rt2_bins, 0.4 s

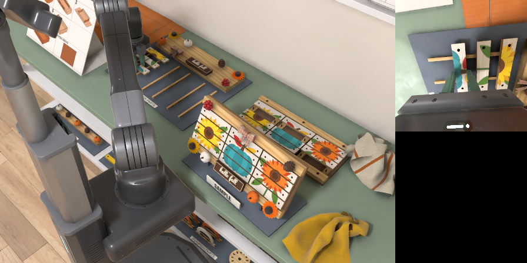R 403 569 31, 0 -1 -100, 99 10 0, 27. Base. Camera -300 -776 1229, 40 55 -73, 79 -61 -2

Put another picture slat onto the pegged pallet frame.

0 128 128 146 128 128 128 255 128 128 128
